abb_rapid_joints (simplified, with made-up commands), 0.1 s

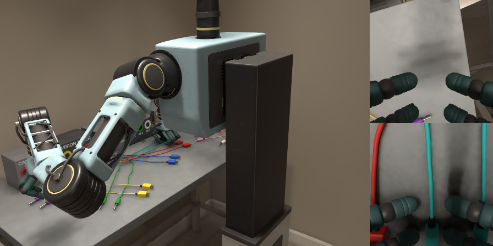R joints 43 27 -40 47 45 -77 5, 554 -331 -8, 1 0 -100, 100 2 1, 23, tips 19 -20 108, 19 20 109, -19 20 109, -19 -20 108. L joints -18 50 14 126 54 -105 -85, 333 369 136, 0 -1 -100, 26 97 -1, 24, tips 19 20 109, 19 -20 109, -19 -20 109, -19 20 109. Torso joints 836. Base. Camera -527 780 641, 62 -71 -33, -77 -64 -4
T_ROB_R: MoveAbsJ [43.2,27.1,-39.6,47.2,45.2,-77.4,5.1], v10, fine, tool0;
T_ROB_R: g_MoveTo 23.0;
T_ROB_R: Set_thumb [18.6,-19.5,108.5];
T_ROB_R: Set_index [18.6,19.6,108.7];
T_ROB_R: Set_middle [-18.6,19.6,108.6];
T_ROB_R: Set_ring [-18.6,-19.9,108.4];
T_ROB_L: MoveAbsJ [-17.7,50.3,13.6,126.3,54.5,-105.0,-84.7], v10, fine, tool0;
T_ROB_L: g_MoveTo 24.5;
T_ROB_L: Set_thumb [18.6,20.3,108.8];
T_ROB_L: Set_index [18.6,-20.4,108.7];
T_ROB_L: Set_middle [-18.6,-20.4,108.7];
T_ROB_L: Set_ring [-18.6,20.5,108.7];
Set_torso [836.5];
Set_base [0.0,0.0,0.0];

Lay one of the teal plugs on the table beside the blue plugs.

T_ROB_R: MoveAbsJ [43.4,26.8,-39.7,46.3,45.1,-77.1,4.8], v40, fine, tool0;
T_ROB_R: g_MoveTo 15.3;
T_ROB_R: Set_thumb [18.6,-15.4,109.5];
T_ROB_R: Set_index [18.6,14.7,109.7];
T_ROB_R: Set_middle [-18.6,15.7,109.6];
T_ROB_R: Set_ring [-18.6,-15.8,109.4];
T_ROB_L: MoveAbsJ [-17.5,50.3,13.4,126.3,54.5,-105.1,-84.6], v10, fine, tool0;
T_ROB_L: g_MoveTo 24.0;
T_ROB_L: Set_index [18.6,-20.4,108.6];
T_ROB_L: Set_middle [-18.6,-20.4,108.6];
T_ROB_L: Set_ring [-18.6,20.5,108.6];
Set_base [-0.1,-0.2,0.0];
